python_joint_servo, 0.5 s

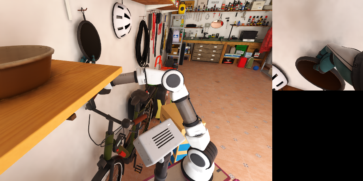R joints -19 27 43 79 -135 64 -12, 883 298 1456, 68 -47 57, 67 70 -22, 2, tips 16 37 124, 23 55 125, 5 54 125, -13 51 123. Camera 22 412 1666, 79 -39 -48, -45 -89 -1
arm.servo_j([-0.324, 0.478, 0.758, 1.387, -2.353, 1.125, -0.217])
arm.gripper.move(0.002)
arm.move_thumb(0.016, 0.037, 0.124)
arm.move_index(0.023, 0.055, 0.125)
arm.move_middle(0.005, 0.054, 0.125)
arm.move_ring(-0.013, 0.051, 0.123)

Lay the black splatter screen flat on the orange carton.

arm.servo_j([-0.334, 0.441, 0.740, 1.438, -2.350, 1.244, -0.182])
arm.gripper.move(0.000)
arm.move_thumb(0.019, 0.064, 0.112)
arm.move_index(0.020, 0.039, 0.118)
arm.move_middle(0.005, 0.046, 0.122)
arm.move_ring(-0.012, 0.047, 0.120)
